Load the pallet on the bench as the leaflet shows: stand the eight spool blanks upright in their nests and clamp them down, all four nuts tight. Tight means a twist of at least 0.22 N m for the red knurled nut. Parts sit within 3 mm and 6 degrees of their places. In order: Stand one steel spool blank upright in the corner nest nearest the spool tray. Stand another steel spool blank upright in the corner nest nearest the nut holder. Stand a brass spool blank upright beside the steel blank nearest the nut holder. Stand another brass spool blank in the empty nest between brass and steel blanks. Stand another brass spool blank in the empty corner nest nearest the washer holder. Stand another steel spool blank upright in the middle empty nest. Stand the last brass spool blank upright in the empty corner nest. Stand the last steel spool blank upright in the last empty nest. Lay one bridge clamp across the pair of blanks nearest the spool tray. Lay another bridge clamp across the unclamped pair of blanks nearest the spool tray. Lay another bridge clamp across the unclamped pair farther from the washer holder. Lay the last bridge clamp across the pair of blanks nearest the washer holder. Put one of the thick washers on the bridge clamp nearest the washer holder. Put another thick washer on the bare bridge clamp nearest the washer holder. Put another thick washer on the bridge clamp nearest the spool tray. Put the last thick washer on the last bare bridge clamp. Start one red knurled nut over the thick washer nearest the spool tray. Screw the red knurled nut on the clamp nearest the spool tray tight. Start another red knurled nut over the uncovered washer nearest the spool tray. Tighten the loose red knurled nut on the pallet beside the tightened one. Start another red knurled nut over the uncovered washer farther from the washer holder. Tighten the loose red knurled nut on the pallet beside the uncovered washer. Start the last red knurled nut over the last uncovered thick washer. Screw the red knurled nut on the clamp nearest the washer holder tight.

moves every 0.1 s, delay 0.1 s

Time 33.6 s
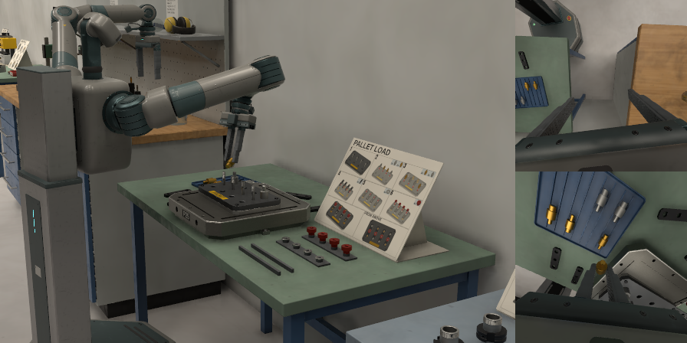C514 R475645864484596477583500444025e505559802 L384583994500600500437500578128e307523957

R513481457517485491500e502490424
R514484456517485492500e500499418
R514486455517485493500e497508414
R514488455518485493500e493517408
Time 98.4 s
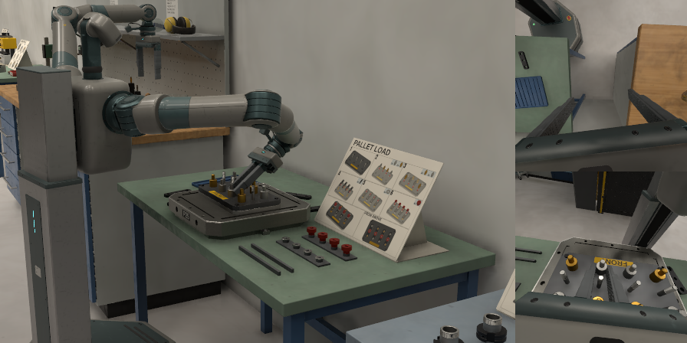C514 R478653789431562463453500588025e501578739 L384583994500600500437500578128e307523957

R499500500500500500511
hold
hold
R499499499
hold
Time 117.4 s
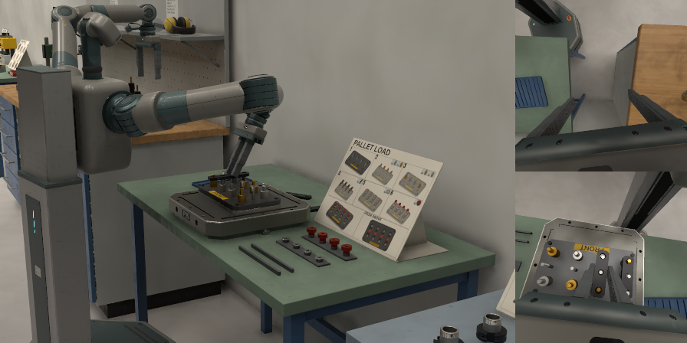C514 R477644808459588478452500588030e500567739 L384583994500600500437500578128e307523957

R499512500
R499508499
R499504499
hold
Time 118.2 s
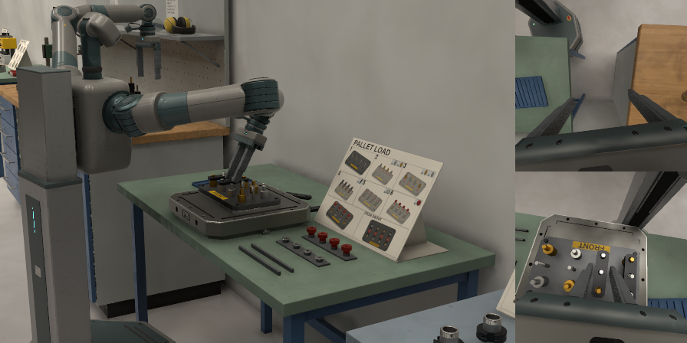C514 R477648808458588478453500588040e500569740 L384583994500600500437500578128e307523957

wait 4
R500499500
R499499501
hold
R499499500
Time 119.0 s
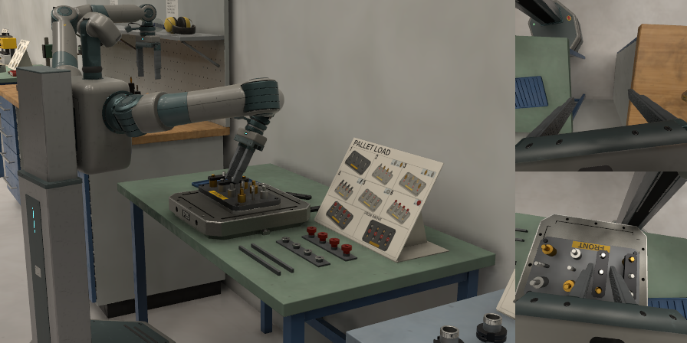C514 R477649808458588478453500588040e500569740 L384583994500600500437500578128e307523957

hold
hold
R501488501500501499500
R505477505501504499500
R517473517501509498500
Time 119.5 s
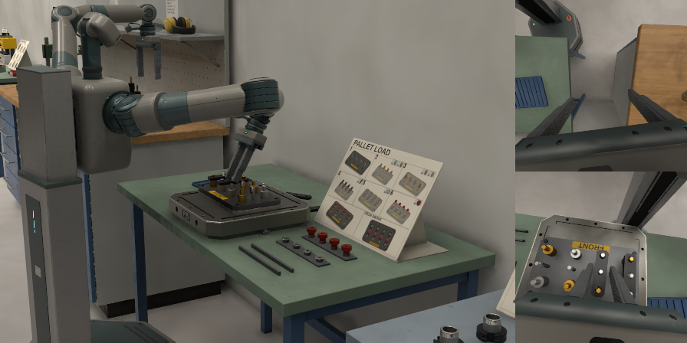C514 R477647808459588478454500589040e500569740 L384583994500600500437500578128e307523957

R529477530501515497500
R539485541501519496500
R545492547502522496504e508489529
R548498550502523495500
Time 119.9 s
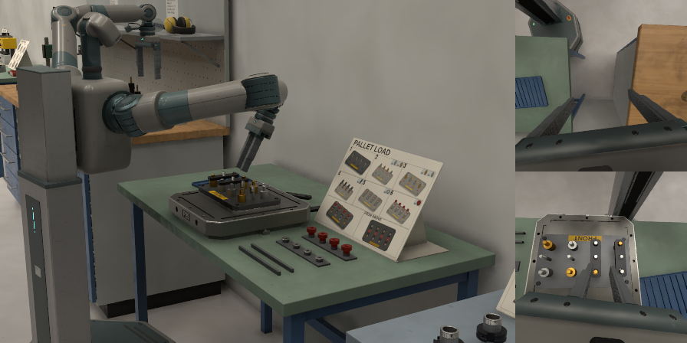C514 R486640818459590486469500595042e501566743 L384583994500600500437500578128e307523957

R549502550502523495500
R549505550501523494500
R550509551501523494504e510499541
R549513550500523494500e509499543
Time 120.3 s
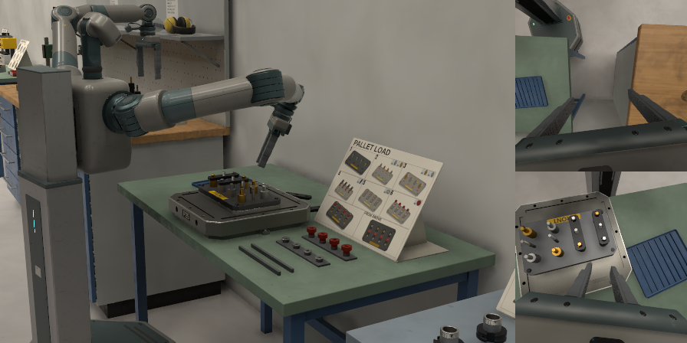C514 R502641833461592497494500600048e504564753 L384583994500600500437500578128e307522957

R549516550500523494500e508501544
R548521549500523493500e508506546
R547525547500523493500e507509546
R544532545500523494500e506514544
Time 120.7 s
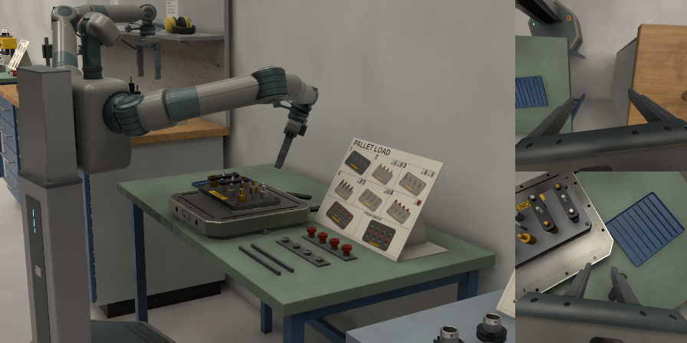C514 R519646849466594506519501598048e507564767 L384583994500600500437500578128e307522957

R541538541499523494500
R533548533499522494500
R524553524499520494500
R514543513499514496500
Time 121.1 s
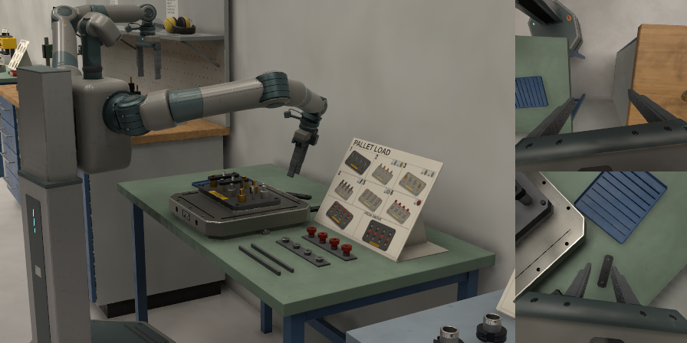C514 R531659862474596511543501590048e509569781 L384583994500600500437500578128e307522957

R506527505
hold
R500504500
hold
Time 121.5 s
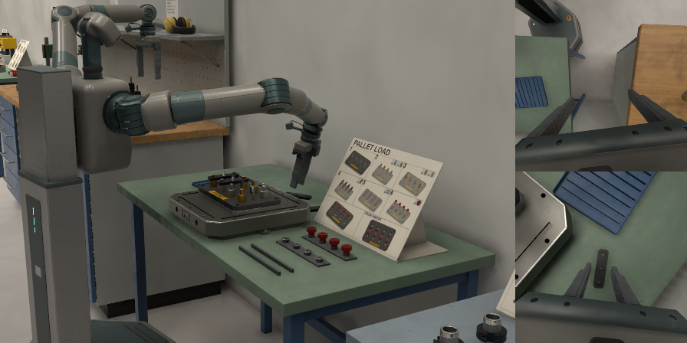C514 R534668864477596513551501586048e510574785 L384583994500600500437500578128e307522957

hold
hold
hold
R500507499
R500514499
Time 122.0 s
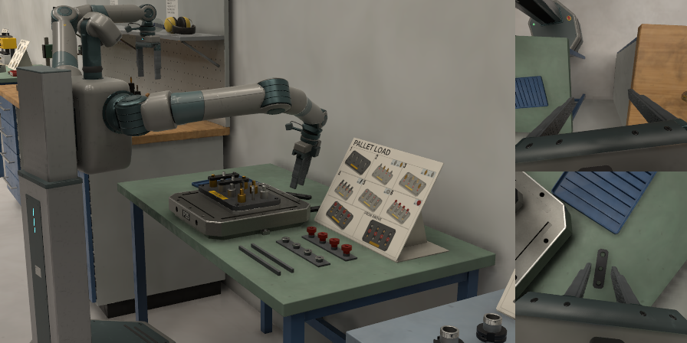C514 R534668864477597513551500586048e510575785 L384583994500600500437500578128e307522957

R500518499
R500517499e500508505
R500516499
R499515499
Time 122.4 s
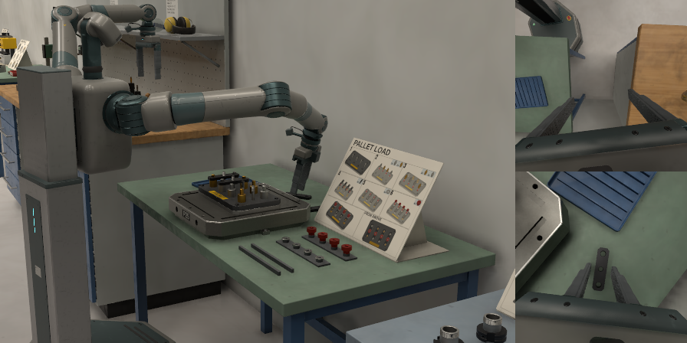C514 R534674864477597513551500586048e510577786 L384583994500600500437500578128e307522957

hold
hold
hold
R499500499
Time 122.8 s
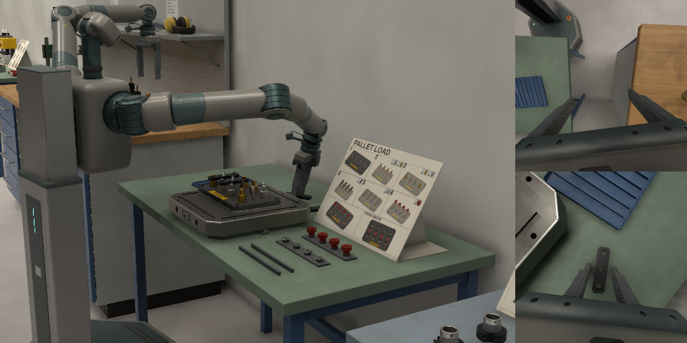C514 R534677864477597513551500586048e511579787 L384583994500600500437500578128e307522957

R499500499500501500460
R499500499500501500460
R500499499500500500460
R499499499500500500490
R499499499500500500490
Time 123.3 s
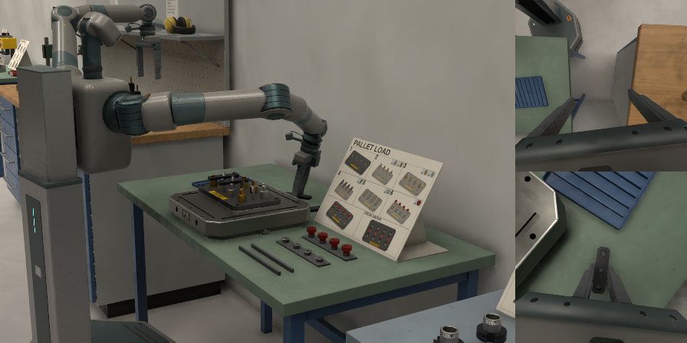C514 R534677864477597513551500586030e511579787 L384583994500600500437500578128e307522957

R499499499500500500490
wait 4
R499486498500498500500
R497471495500495500500
R491456486501490499500
R483448474501484500500e496471473
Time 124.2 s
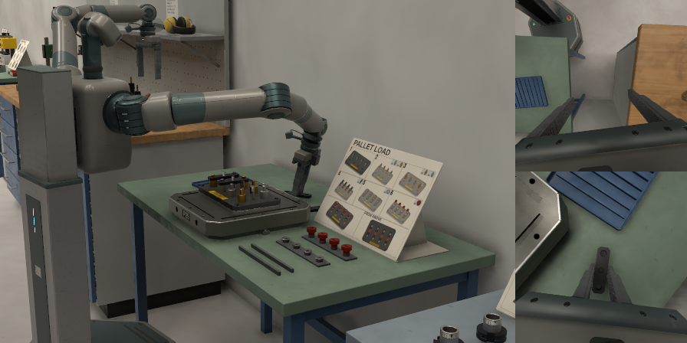C514 R534674864477597512550500587030e510577786 L384583994500600500437500578128e307522957

R475448461500481500500
R469451452500478500500
R465457446499477501500
R463462443499477501500
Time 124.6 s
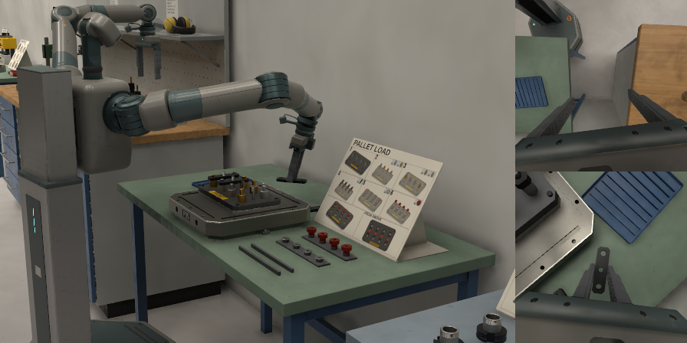C514 R527659854476597509533499595030e509568774 L384583994500600500437500578128e307523957

R462466441499477501500e488488447
R461469439500477501500e486491446
R460471438500477501500e484495445
R460474437499477501500e483500446
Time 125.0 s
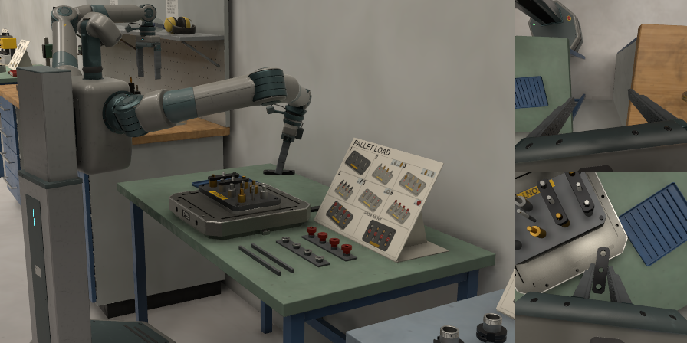C514 R515647836475597503508499600030e504563756 L384583994500600500437500578128e307523957

R459477437499477501500e483511447
R459479437499477501500e482518448
R459482436499477501500
R459487436499477500500
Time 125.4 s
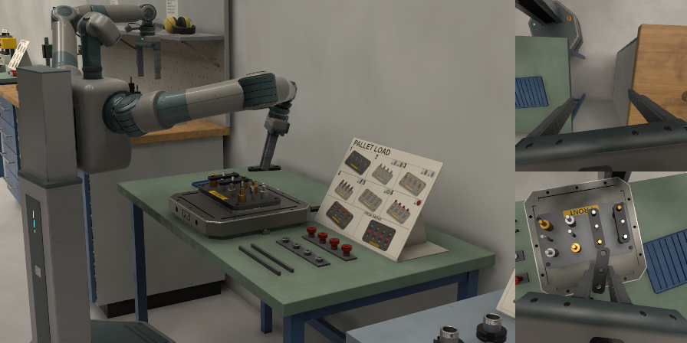C514 R502640817475597496482499598030e498566737 L384583994500600500437500578128e307522957

R461498440499478500500
R465509447499480501500
R475512463499486501500
R486509479
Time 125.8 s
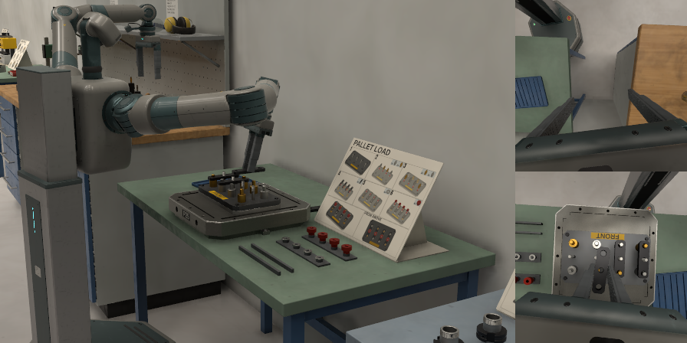C514 R489638798477597490459500591030e490574721 L384583994500600500437500578128e307523957

R494504492
hold
R499500499
hold
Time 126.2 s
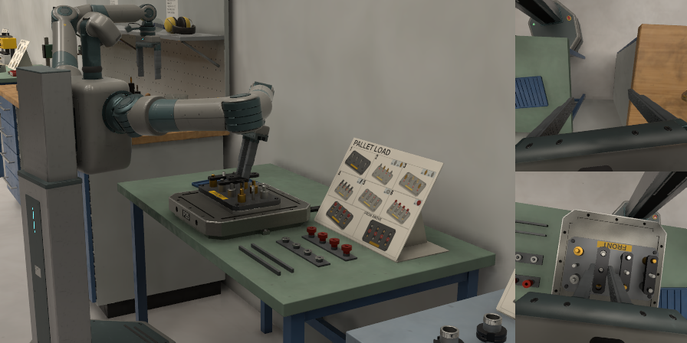C514 R486641793477597488453500588030e488577717 L384583994500600500437500578128e308522957

hold
hold
R499500500500499500500
R499501501
R499502501
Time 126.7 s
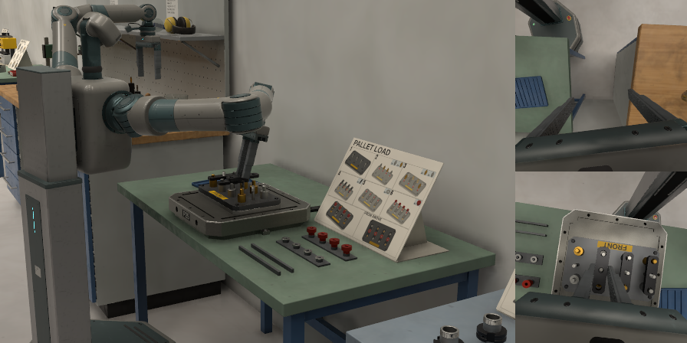C514 R486641793477597488453500588030e488578717 L384583994500600500437500578128e307522957

R499504500
R499507500
R499509499
R499510499
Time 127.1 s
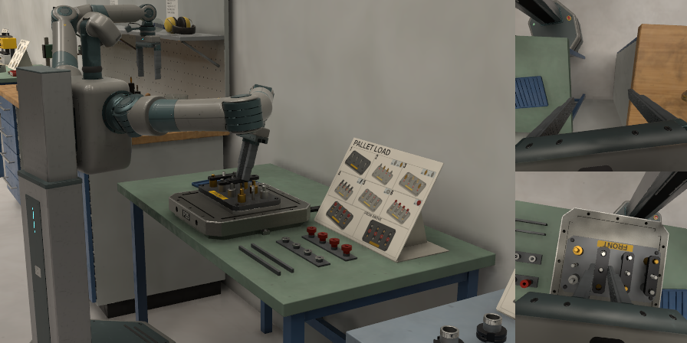C514 R486643793477597488452500588030e488578717 L384583994500600500437500578128e307522957

R499511499
R499512500
R499511500
R499507500
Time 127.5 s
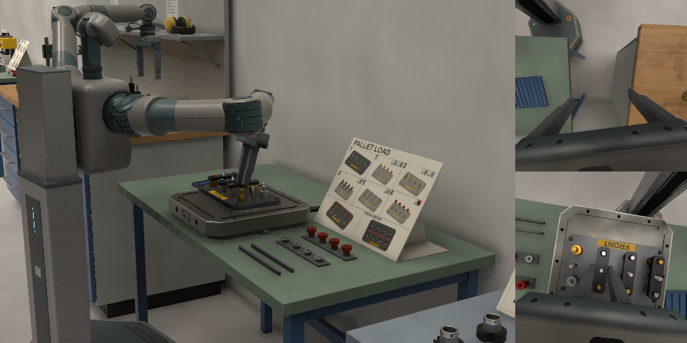C514 R486647793477597488452500588030e488579717 L384583994500600500437500578128e307522957

hold
hold
hold
R499500499500500500510
R499500499500500500509
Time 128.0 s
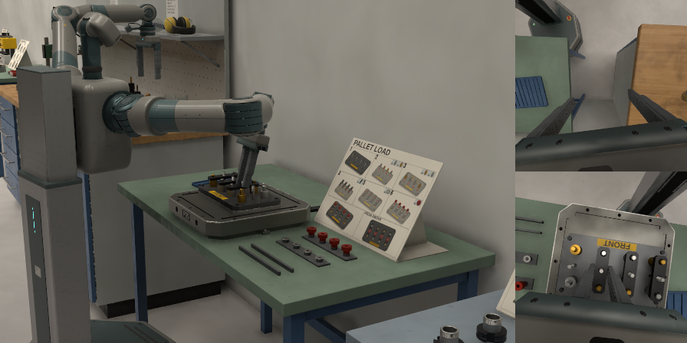C514 R486649793477597488452500588030e488579717 L384583994500600500437500578128e307522957

hold
hold
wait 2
R502488502501500499500e500493501
R508479504
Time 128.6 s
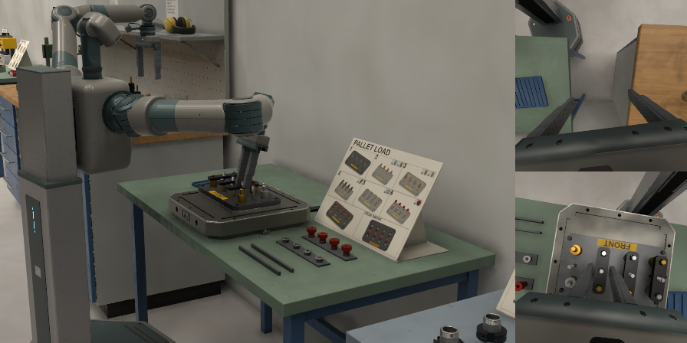C514 R486649793477597488452500588039e488579717 L384583994500600500437500578128e307522957

R524477512502501497500
R539483520502502496503
R553493527502502495500
R560500531503502494500e518483533
